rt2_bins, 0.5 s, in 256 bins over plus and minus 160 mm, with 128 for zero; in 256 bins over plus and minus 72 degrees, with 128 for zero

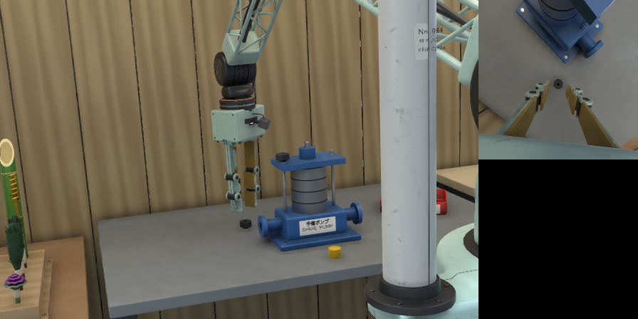R 995 131 74, 0 0 -100, -61 79 0, 46. Camera -583 512 536, 95 -23 -21, -24 -97 -6

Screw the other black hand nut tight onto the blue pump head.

0 128 127 113 128 128 127 189
